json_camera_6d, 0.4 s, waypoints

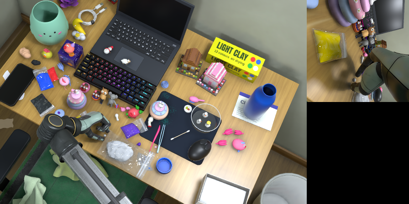R -171 111 1521, 51 59 63, 47 -80 37, 8, tips 15 30 124, 15 63 126, 6 44 74, -10 40 66. Camera 1470, 8 -38 -92
{"arm": {"position": [-0.171, 0.111, 1.521], "rotation": [-0.724, -0.107, 0.682, 0.469, -0.801, 0.373], "gripper": 0.008, "thumb": [0.015, 0.030, 0.124], "index": [0.015, 0.063, 0.126], "middle": [0.006, 0.044, 0.074], "ring": [-0.010, 0.040, 0.066]}}

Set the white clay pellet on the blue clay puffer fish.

{"arm": {"position": [-0.170, 0.112, 1.521], "rotation": [-0.724, -0.107, 0.682, 0.469, -0.801, 0.372], "gripper": 0.000, "thumb": [0.015, 0.035, 0.124], "index": [0.017, 0.056, 0.125], "middle": [0.006, 0.044, 0.074], "ring": [-0.010, 0.040, 0.066]}}
